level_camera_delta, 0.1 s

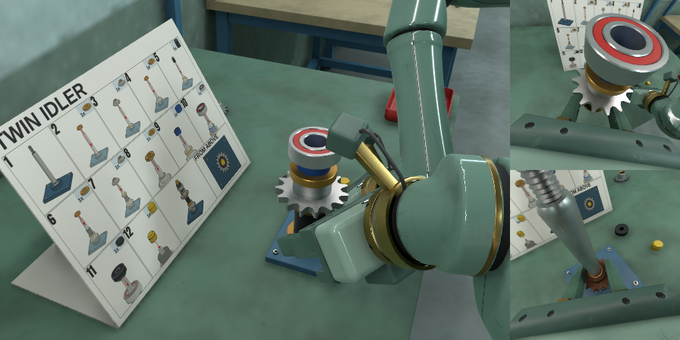R 100 544 628, -56 65 52, 68 0 74, 35. L 56 367 390, -46 65 61, 80 0 60, 42. Base. Camera 610, 0 60 80, 100 0 0

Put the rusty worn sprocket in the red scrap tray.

R501500500500500500465 L501498500500500500490 B500500500
